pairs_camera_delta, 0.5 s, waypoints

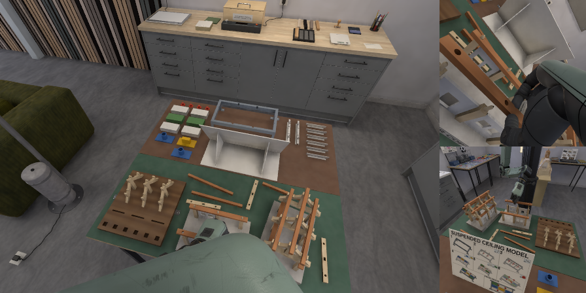R -8 341 766, 30 64 71, 25 -77 59, 5, tips 22 39 129, 24 71 131, 8 54 76, -13 51 68. Base. Head 72 50. Camera 947, 0 -64 -76

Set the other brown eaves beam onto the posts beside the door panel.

position x=+0 y=+5 z=+5 rotation rx=+0.0 ry=-0.4 rz=+0.1 grip=-5 thumb thumb_x=+0 thumb_y=+2 thumb_z=-1 index index_x=+0 index_y=-3 index_z=-2 middle middle_x=+0 middle_y=-1 middle_z=+3 ring ring_x=+0 ring_y=-1 ring_z=+2 | base forward=+0 left=+0 turn_left=+0.0 | head pan=-0.2 tilt=+0.0
